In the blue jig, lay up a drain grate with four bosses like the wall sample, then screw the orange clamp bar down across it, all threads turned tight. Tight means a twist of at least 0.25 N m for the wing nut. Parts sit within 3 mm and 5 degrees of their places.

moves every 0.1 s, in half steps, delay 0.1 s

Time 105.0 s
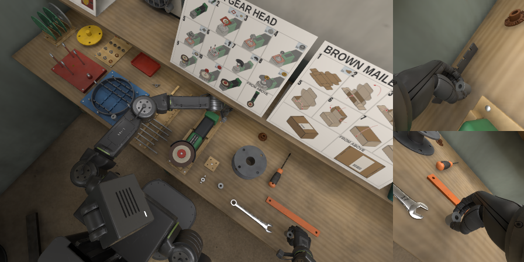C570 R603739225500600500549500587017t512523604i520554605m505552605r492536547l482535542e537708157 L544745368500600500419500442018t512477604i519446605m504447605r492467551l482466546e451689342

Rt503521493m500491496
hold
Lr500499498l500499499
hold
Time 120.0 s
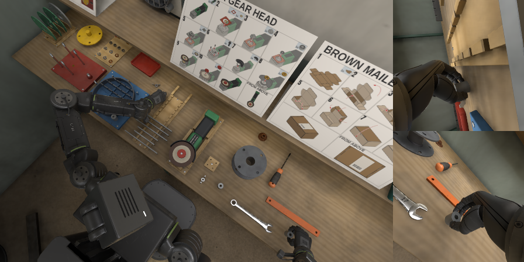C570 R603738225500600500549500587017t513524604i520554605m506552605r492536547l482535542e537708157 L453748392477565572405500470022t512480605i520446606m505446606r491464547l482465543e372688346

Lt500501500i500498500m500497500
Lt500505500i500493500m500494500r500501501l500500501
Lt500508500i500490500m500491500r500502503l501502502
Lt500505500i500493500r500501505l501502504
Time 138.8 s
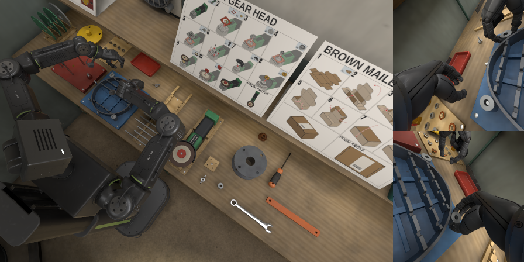C570 R426741393500600499508501600022t512521605i520556605m505554605r492536547l482535542e480683320 L400735430507600501406507466017t513474604i520444605m505444605r492466555l482467550e316684378

R501494496m500509500l500499502 L592502595511466486500t500501500i500501500m500501500r500500501l499500500
R501476496r500498506l501498504 L594502596511466486500t500495499i500503499m500503499r499500500l499500500e609500537
R505460497t501506500i500496500m501496500r500499507l501498506 L592504595511466486500t499506502i501498501m500499501r500500502l500500501e616502533
R528456493500502500500t501508500i500491500m501492500 L592504595511468486500t500499500i500501500m500501500r500499500e625510528
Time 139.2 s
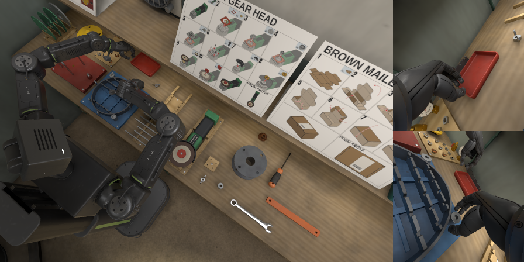C570 R426741393500600499508501600036t512515605i520564605m505563605r492534550l482534545e480682320 L414736446513599507414514451010t513470603i519448605m505448604r492466555l482467549e332683385

R557468489500506500500i500495500m500495500 L588504592511468488500t500505501i500499501m500499501r500500501
R592482485502510498500t500506500i500495500m500495500 L578502580511472488500t500503501m500499501
R618492482504514499500t500503500i500499500m500499500 L565500564508476491500
R634498479504516499500t501509498i499495499m500495499r500500498l500501499 L541500541
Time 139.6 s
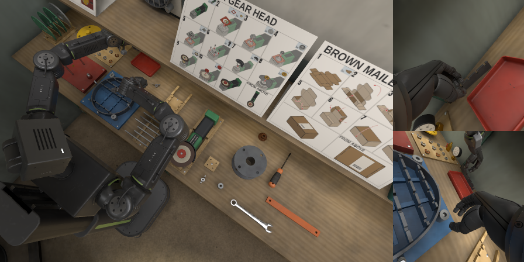C570 R433735392500600499510501599021t513523605i520556605m505556605r492534556l482532550e485679316 L428736461517598514425522438013t513473604i520447605m505447605r492466556l482467550e351685389

R641502476502518498500t500502500i500499500m500499500r500500499l500501500e571500438 L521500518505492497500
R643504477502518498500t500508498i499496499m500496499r500500499l500500499 L507500505
R643504477502518498500t499497501i500500501m500500501r500500501l500500501
R645502477504516499500 L500498498
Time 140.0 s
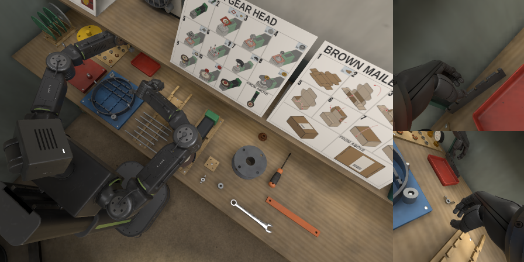C570 R455735390501600501519499598012t513529604i520553605m505553605r492534555l482533550e497679307 L434737467519597517429525434015t513474605i520447605m505447605r491466556l482467550e359687389

R645504477504518499500e551508437
R645504477505518497500e544506439
R645504477503518496500e537504444
R645502479503516496500
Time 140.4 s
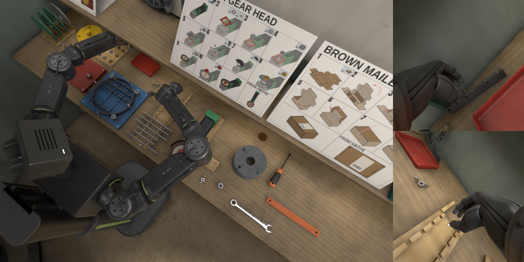C570 R478736387501600503529497596015t512526605i520553606m505553606r492534556l482533550e506681296 L434737467519597518430526434015t513474605i520447605m505447605r491466556l482467550e359688389

R645502479504516499500
R645504477504518499500
R643504477504518499500
R643504477505518497500e516510469
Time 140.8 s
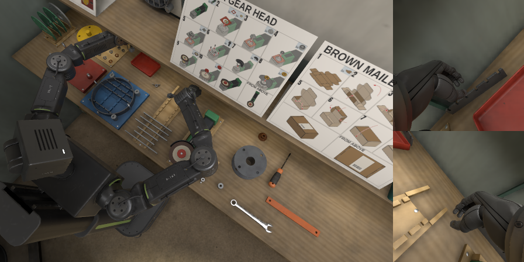C570 R501737384502600505537495593015t512525605i520553606m505553606r492534556l482533550e511682287 L434737467519597518430526434015t513474605i520447605m505447605r491466556l482467550e359688389

R643504479505518497500
R643502479505518497500
R643504477502518498500
R643502479502518498500
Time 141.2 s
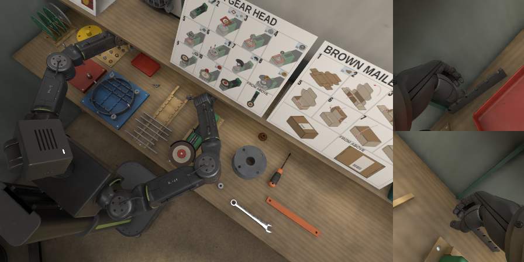C570 R524738381504600507546492589015t512525605i520553606m505553606r492534556l482533550e514684282 L434736467519597518430526434015t513474605i520447605m505447605r491466556l482467550e359688389

R639504478504516499500
R622502481505514497500
R599502485505512497500
R563500490
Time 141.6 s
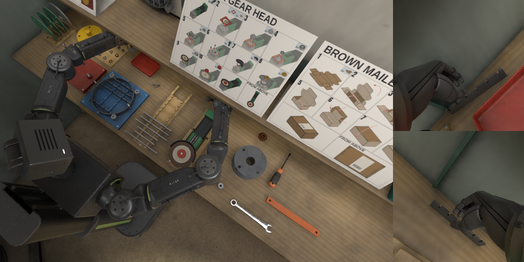C570 R546738378504600508553491584015t512525605i520553606m505553606r492534556l482533550e514687282 L434737467519597518430526434015t513474605i520447605m505447605r491466556l482467550e359688389

hold
hold
hold
R498498498
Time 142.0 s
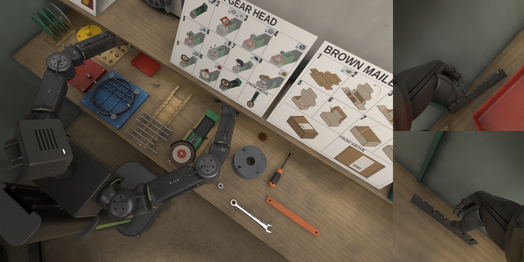C570 R554739377506599509556489582015t512525605i520553606m505553606r492534556l482533550e513689283 L434737467519597518430526434015t513474605i520447605m505447605r491466556l482467550e359687389

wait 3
R496498497
R494498499e497494507 L497498495e506504501
Le506500501
hold
hold
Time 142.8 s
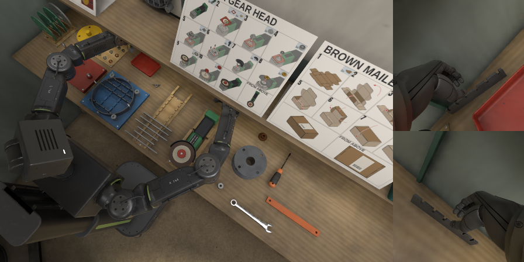C570 R554739377506599509556489582015t512525605i520553606m505553606r492534556l482533550e513688283 L434737467519597518430526434015t513474605i520447605m505447605r491466556l482467550e359687389

hold
hold
R501510496491502506500 L501518496
R503522496482502511500 L503536494
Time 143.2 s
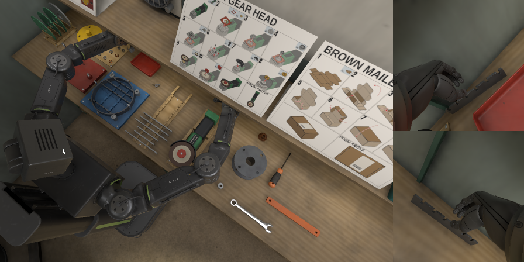C570 R554739377506599509556490582015t512525605i520553606m505553606r492534556l482533550e513687283 L434737467519597518430526434015t513474605i520447605m505447605r491466556l482467550e359687389

R501534496481502513500 L503550494
R498538498488500508500 L501550496
R496530497 L499536496
R499516496
